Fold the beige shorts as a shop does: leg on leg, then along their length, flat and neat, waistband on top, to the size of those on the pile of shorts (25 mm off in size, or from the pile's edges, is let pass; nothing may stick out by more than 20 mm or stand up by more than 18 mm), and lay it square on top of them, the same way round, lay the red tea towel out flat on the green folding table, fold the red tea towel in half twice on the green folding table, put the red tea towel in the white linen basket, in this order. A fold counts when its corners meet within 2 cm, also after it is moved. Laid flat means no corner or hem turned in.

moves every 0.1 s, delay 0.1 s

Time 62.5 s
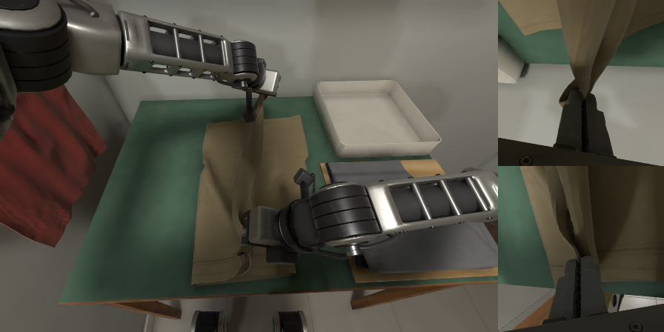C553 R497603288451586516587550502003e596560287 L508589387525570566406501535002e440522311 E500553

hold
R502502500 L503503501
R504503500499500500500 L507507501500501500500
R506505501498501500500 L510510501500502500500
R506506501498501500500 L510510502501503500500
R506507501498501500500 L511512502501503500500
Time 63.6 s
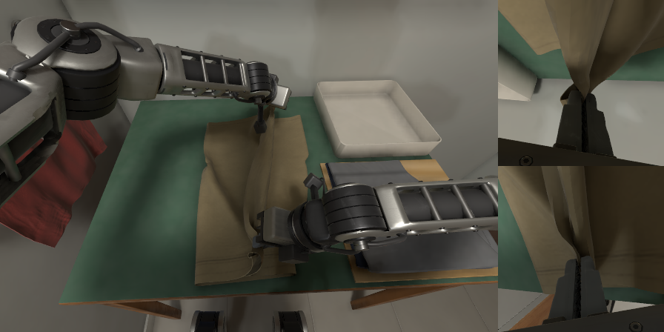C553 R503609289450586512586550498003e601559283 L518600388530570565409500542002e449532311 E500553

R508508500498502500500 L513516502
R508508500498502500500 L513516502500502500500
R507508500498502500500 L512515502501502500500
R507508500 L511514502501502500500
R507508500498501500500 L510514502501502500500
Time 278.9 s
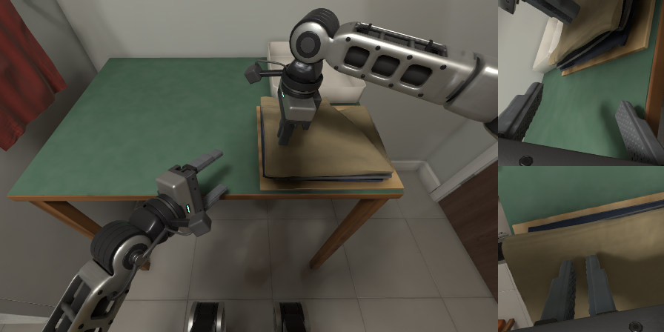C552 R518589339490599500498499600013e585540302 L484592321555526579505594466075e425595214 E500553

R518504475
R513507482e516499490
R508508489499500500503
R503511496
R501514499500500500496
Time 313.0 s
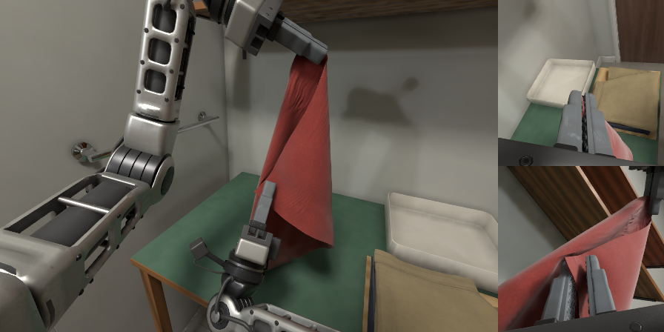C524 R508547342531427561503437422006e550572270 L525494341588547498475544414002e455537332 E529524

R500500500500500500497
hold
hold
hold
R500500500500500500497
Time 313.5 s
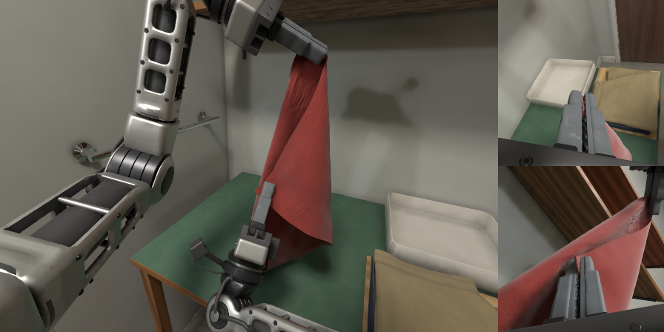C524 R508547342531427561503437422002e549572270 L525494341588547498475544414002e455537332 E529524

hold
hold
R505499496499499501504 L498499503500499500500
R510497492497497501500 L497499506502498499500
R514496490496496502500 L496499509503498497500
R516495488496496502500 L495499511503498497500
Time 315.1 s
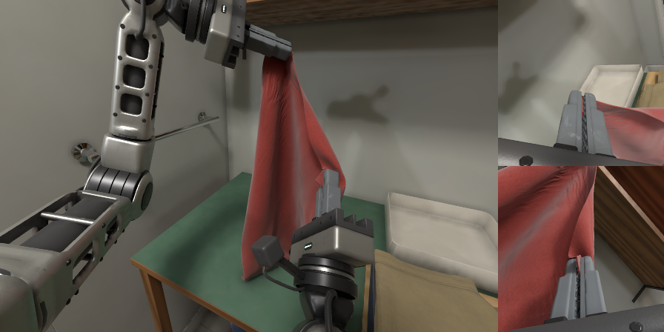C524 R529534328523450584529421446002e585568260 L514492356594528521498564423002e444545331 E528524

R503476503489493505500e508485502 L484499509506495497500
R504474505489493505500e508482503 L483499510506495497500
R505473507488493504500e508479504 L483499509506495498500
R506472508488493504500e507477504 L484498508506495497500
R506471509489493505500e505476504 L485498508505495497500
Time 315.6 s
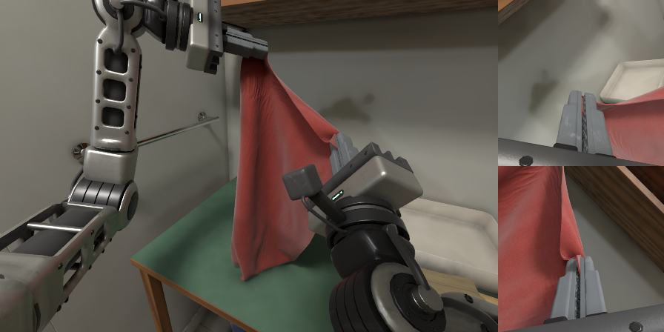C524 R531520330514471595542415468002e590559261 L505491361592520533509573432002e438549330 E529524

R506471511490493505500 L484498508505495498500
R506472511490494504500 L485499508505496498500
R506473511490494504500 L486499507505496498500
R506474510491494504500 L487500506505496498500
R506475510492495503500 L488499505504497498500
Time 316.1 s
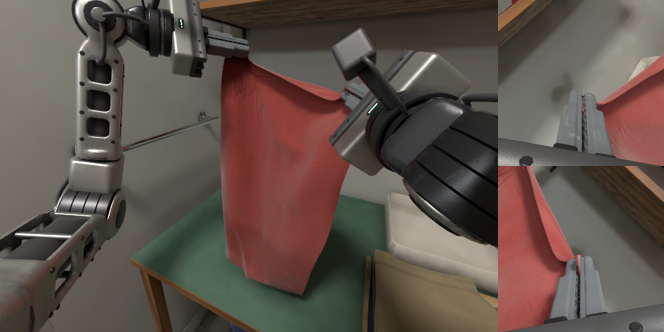C524 R535504335504491599552415490002e592546263 L497490366590512542517578440002e433553328 E529524

R506477510493496503500 L490500504503497498500
R505480509494496503500 L491499504503497499500
R504483507495497502500 L492500503503498499500
R503486505496498501500 L493499503503498499500
R502492503498499501500
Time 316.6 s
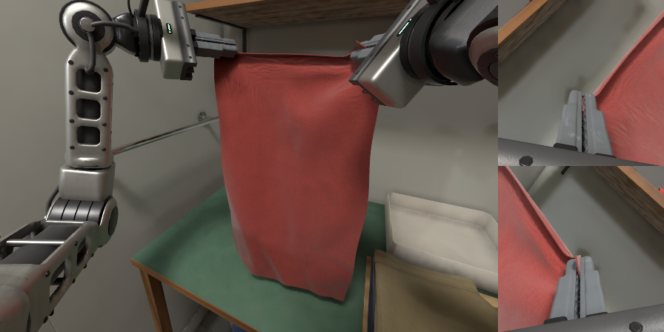C524 R537492340496503600556417505002e591536264 L491490368588507547522581446002e430556327 E529524

hold
hold
hold
hold
hold
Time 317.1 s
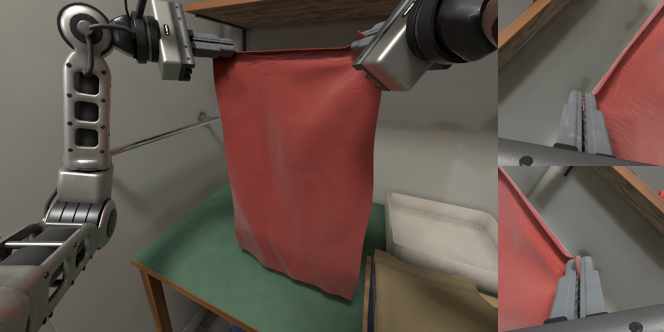C524 R537490341494505600557418507002e591534264 L490490368588505548523582448002e429556326 E529524

hold
hold
hold
hold
hold
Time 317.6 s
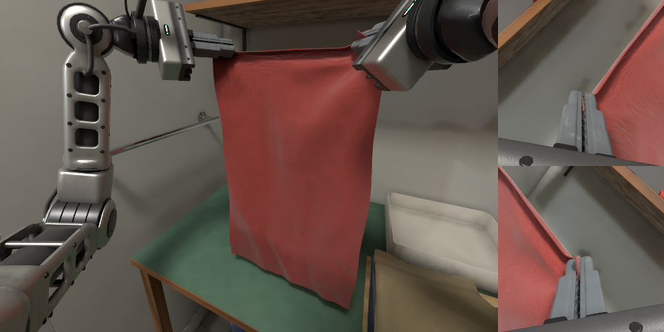C524 R537490341494505600557418507002e591534264 L490490368588505548523582448002e429556326 E529524

hold
hold
hold
hold
hold
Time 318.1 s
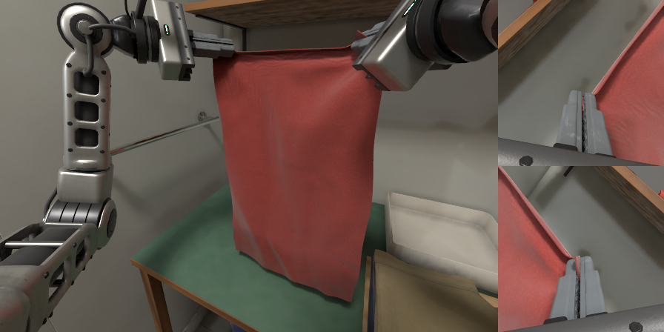C524 R537490341494505600557418507002e591534264 L490490368588505548523582448002e429556326 E529524

hold
hold
hold
hold
hold
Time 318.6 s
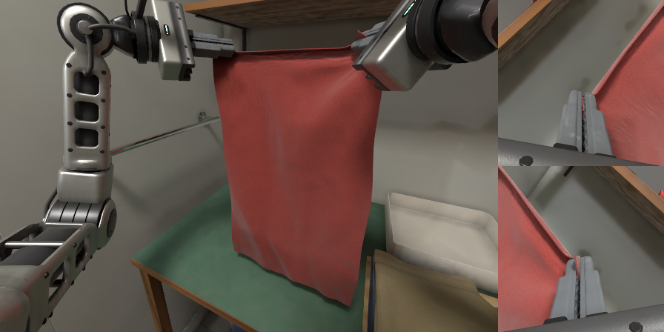C524 R537490341494505600557418507002e591534264 L490490368588505548523582448002e429556326 E529524

hold
hold
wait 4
R502501500 L499500501499499499500
R501501501501501503500 L498500502497500497500e504504500
R500501502502502507500 L497499502495500494500
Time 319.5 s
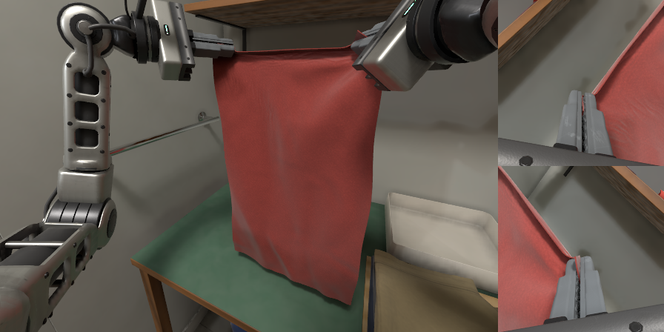C524 R537490341494505600557418507002e591534264 L490490368588505548524582447002e429556326 E529524

R498501503504503510500 L497498503493500491500
R496501503505503512500 L497497503491499489500
R495502504506503515500 L497497504490500486500
R494501504507503516500 L497497503489500485500
R493501505507502516500 L497497503488500485500
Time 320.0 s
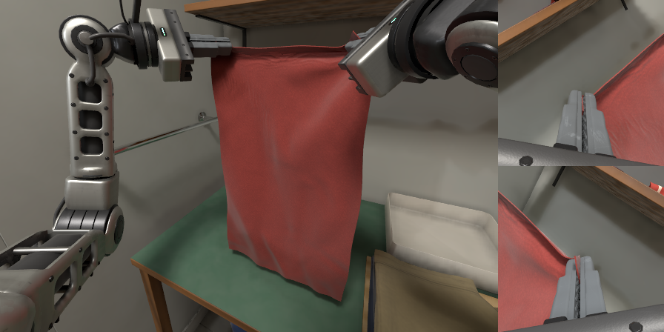C524 R536490343498497600572431499002e587540267 L489489370588496547537568437002e433560326 E529524

R493501505506502517500 L496496503488500485500
R494501505506502516500e485512506 L497497503489501486500
R495501504506502514500 L497497503491501487500
R496501503505502511500 L498497502493500489500
R497500502503502508500 L499498502494500492500
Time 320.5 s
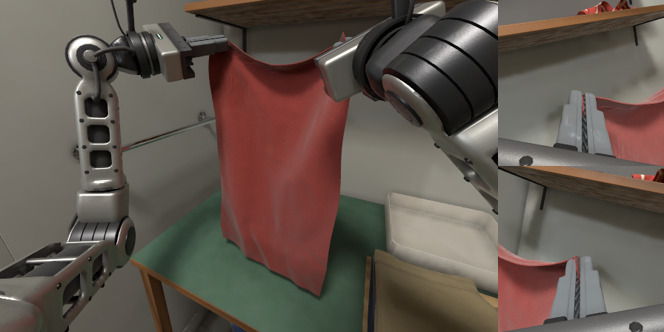C524 R533491345504485599589456489002e579548270 L487487371586483549551542425002e437566325 E529524

R498500501501501504500
L500500500499500499500
hold
hold
hold
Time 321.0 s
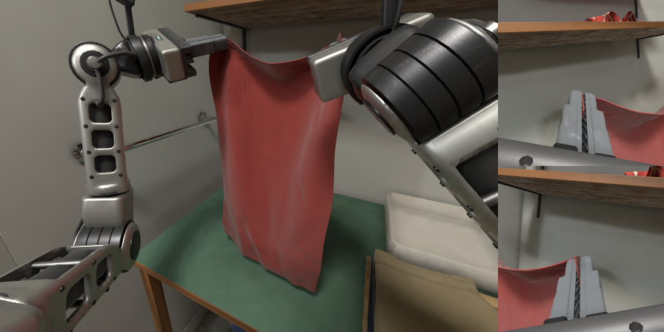C524 R532491346507483598592463487002e576550271 L487487372584479550554533423002e438567324 E529524

hold
hold
hold
hold
hold
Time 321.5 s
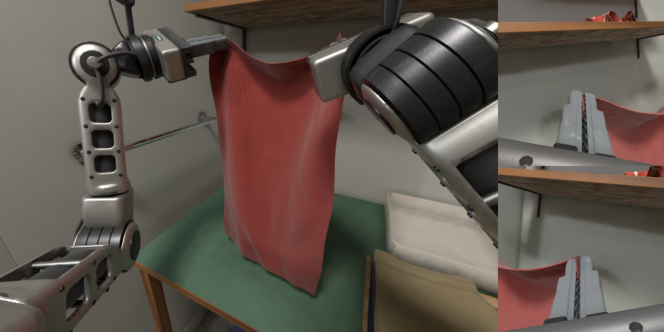C524 R532491346507483598592462487002e576550271 L487487372584479550554534423002e438567324 E529524

hold
hold
hold
hold
hold
hold
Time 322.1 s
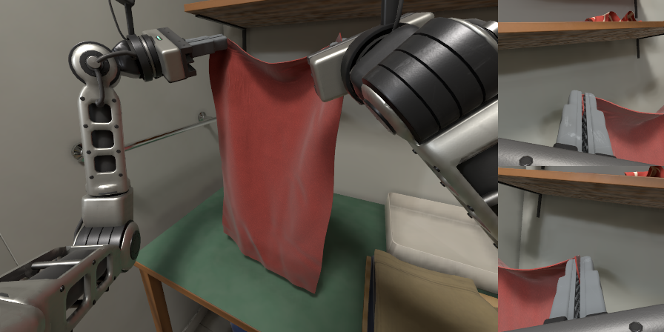C524 R532491346507483598592462487002e576550271 L487487372584479550554534423002e438567324 E529524

hold
hold
hold
hold
B500500494
B500500480
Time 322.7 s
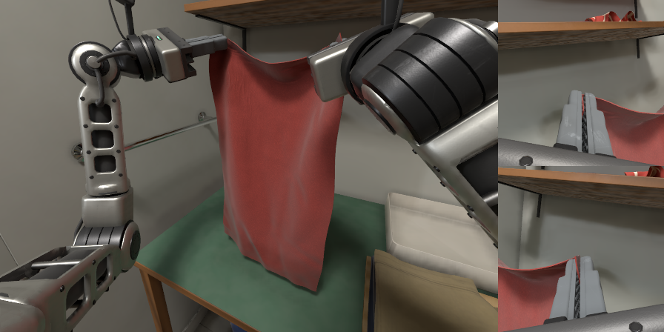C524 R532491346507483598592462487002e576550271 L487487372584479550554534423002e438567324 E529524

R501500500 L501500500 B500500466
R502500500 L502500500 B500500461
B500500469
B502500486
R498500500 L498500500 B509500498
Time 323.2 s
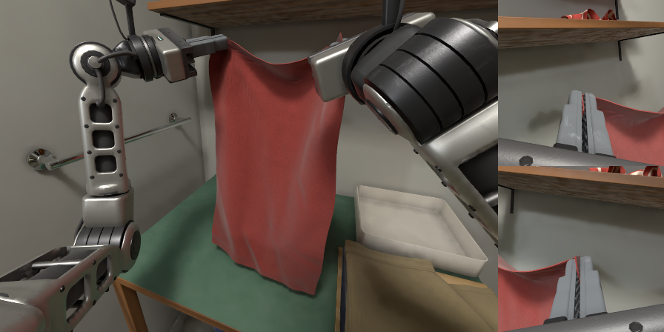C524 R532491346507483598592463487002e576550272 L487487372584479550554534423002e438567324 E528524

B522500502
R501501502 B537500501
B549500500
B557500499
B559500499
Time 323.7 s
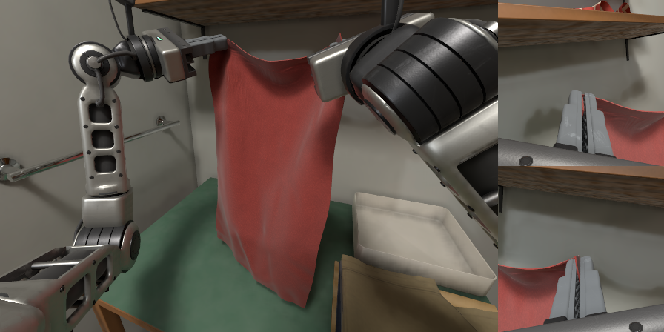C524 R532491346507483598592462487002e575550269 L487487372584479550554534423002e437567321 E529524

B558500500
B552500500
B542500500
B530500500
B515500500
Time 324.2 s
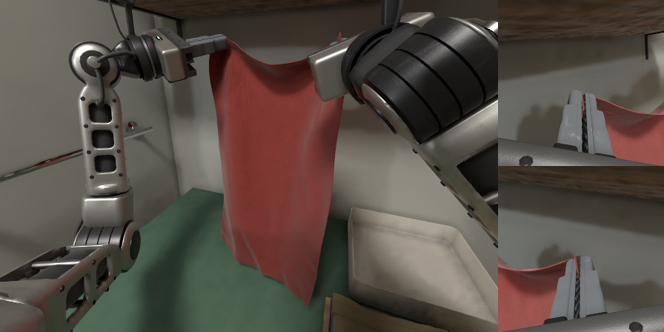C524 R532491346507483598592463487002e575550269 L487487372584479550554533423002e437567322 E528524

B503500505
B498500518
L498499498 B499500535
R499501501 B500500550
R498500501 L498501501 B501500560
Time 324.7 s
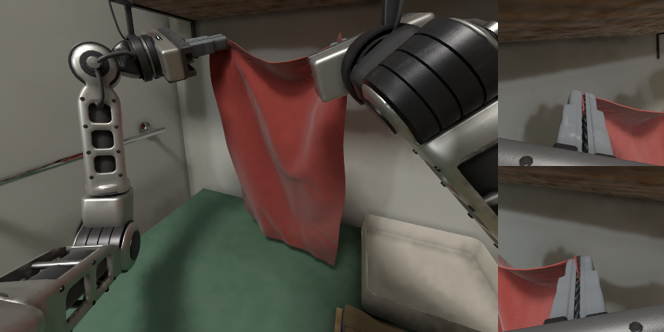C524 R532491346507483598592463487002e577550270 L487487372584479550554534423002e440567325 E528524

B501500566
L499500500 B500500566
B500500560
B500500549
B500500534
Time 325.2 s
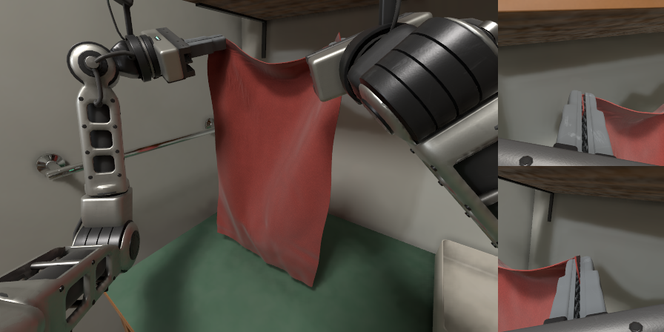C524 R531491346507483598592462487002e577550270 L486487372584479550554534423002e440567325 E529524

L502500500 B500500516
R502500499 L503499500
hold
hold
L499500500
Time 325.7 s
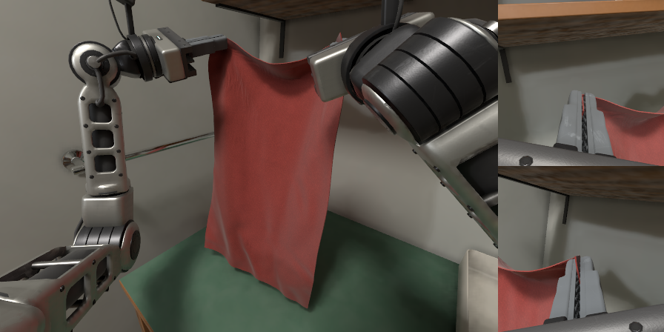C524 R532491346507483598592463487002e576550271 L487487372584479550554534423002e438567324 E528524

hold
hold
hold
hold
hold
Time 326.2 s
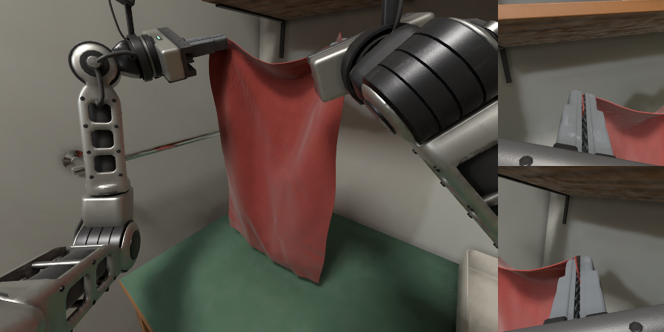C524 R532491346507483598592463487002e576550271 L487487372584479550554534423002e438567324 E529524

hold
hold
hold
hold
hold
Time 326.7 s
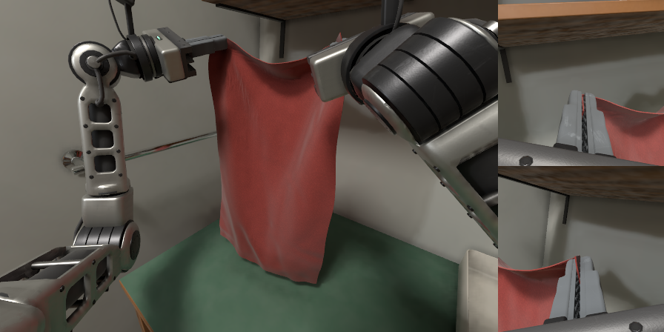C524 R532491346507483598592463487002e576550271 L487487372584479550554534423002e438567324 E529524

hold
hold
hold
hold
hold
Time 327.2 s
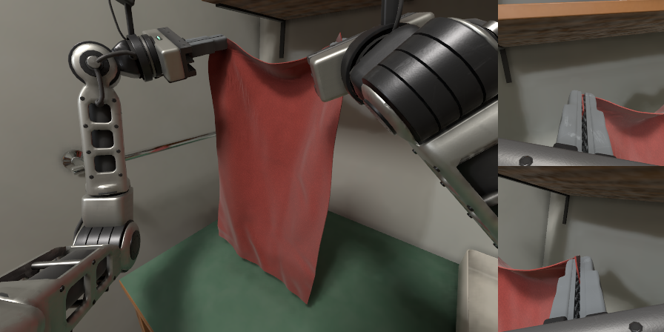C524 R532491346507483598592463487002e576550271 L487487372584479550554534423002e438567324 E529524

hold
hold
hold
hold
hold
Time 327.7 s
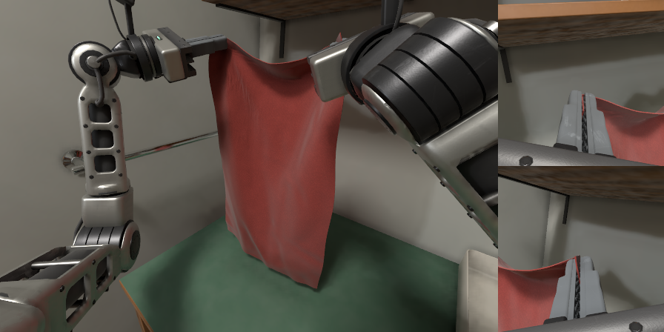C524 R532491346507483598592463487002e576550271 L487487372584479550554534423002e438567324 E529524

hold
hold
hold
hold
hold
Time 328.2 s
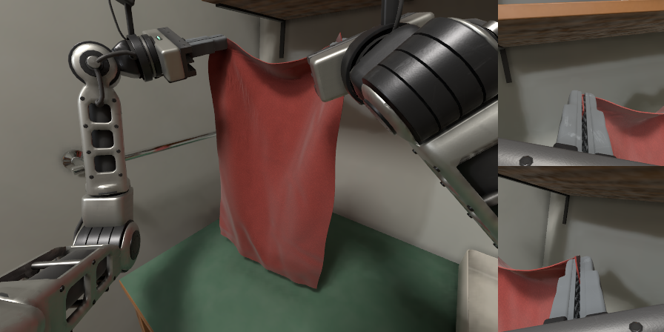C524 R532491346507483598592463487002e576550271 L487487372584479550554534423002e438567324 E529524

hold
hold
hold
hold
hold
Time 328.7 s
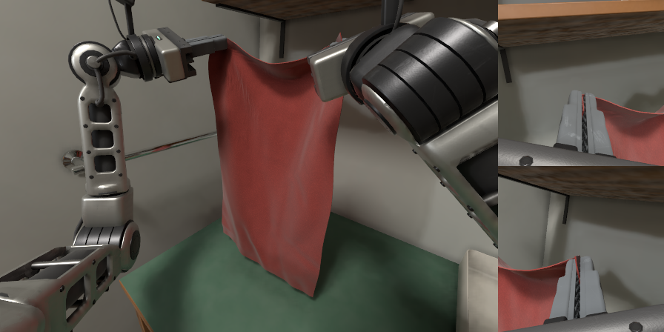C524 R532491346507483598592463487002e576550271 L487487372584479550554534423002e438567324 E529524

hold
hold
hold
hold
hold
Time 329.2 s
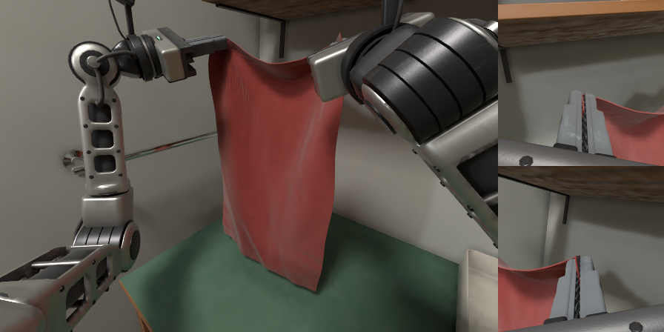C524 R532491346507483598592463487002e576550271 L487487372584479550554534423002e438567324 E529524

hold
hold
hold
hold
hold
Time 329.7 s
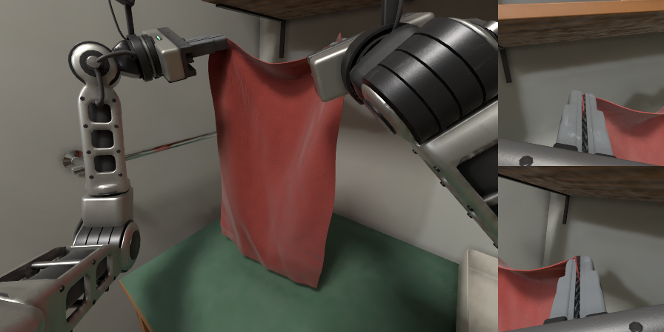C524 R532491346507483598592463487002e576550271 L487487372584479550554534423002e438567324 E529524

hold
hold
hold
hold
hold
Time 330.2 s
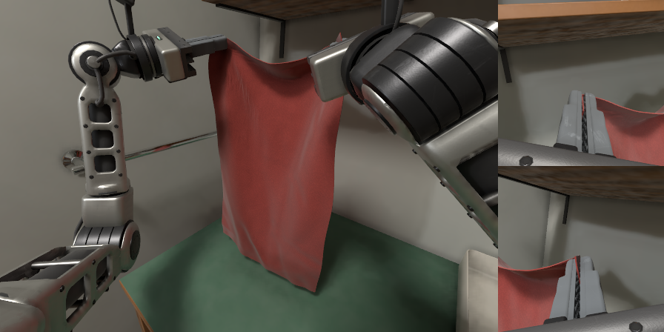C524 R532491346507483598592463487002e576550271 L487487372584479550554534423002e438567324 E529524

R504500502 L505500503
R509500504500501500500 L510500506
R513500506500502500500 L514500508
R515500506500502500500 L515500509
R517500507500502500500 L518500510
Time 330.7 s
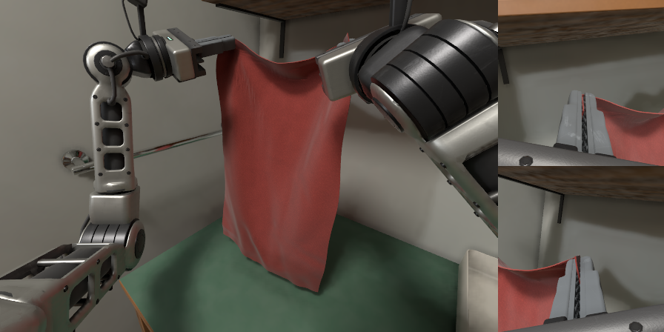C524 R536491348509483598591462485002e577550271 L491487374584479550554534423002e440567325 E528524

R519500509500502500500 L521500512
R521500510500502500500 L523500514
R523500510500503500500 L525500515500501500500
R525500511500503500500 L527500515
R527500512500503500500 L528501517
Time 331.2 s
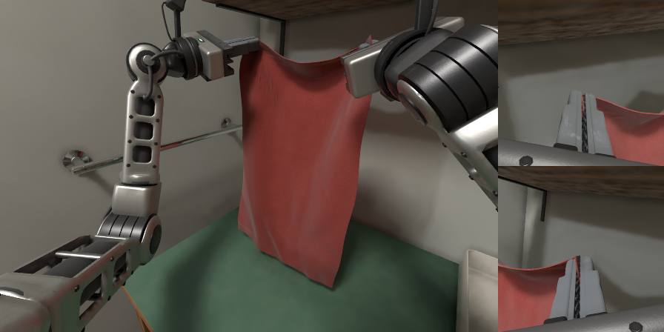C524 R547491353514483598591462481002e581550269 L504487381585479549553534422002e447564326 E529524

R527501512500503501500 L529500518
R528501512500504501500 L530500518
R528500513500504500500 L531500518
R529499513500504500500 L531500518
R529500513500503500500e507495497 L530500518
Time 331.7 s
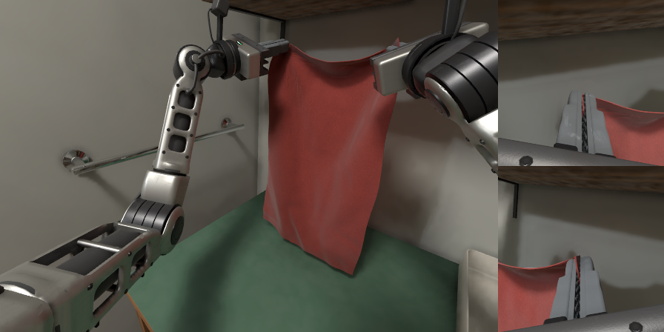C524 R562491360520483596589463475002e585550267 L520487391585479549553534422002e458559328 E529524

R528500512501503500500e508495496 L530501518500501500500
R527500512501503500500 L529501517
R527500512500504500500 L528500516
R525500511500503500500 L527500516
R523500510500503500500 L526500515
